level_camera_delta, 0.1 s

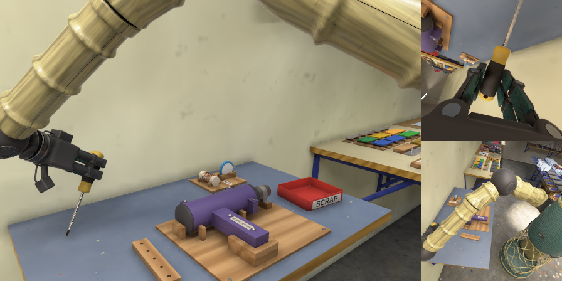R -290 263 744, 37 53 76, -90 1 43, 33. Base. Camera 411, 0 25 97, 100 -1 0

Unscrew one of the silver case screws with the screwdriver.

R500481491533510483496 B500500500
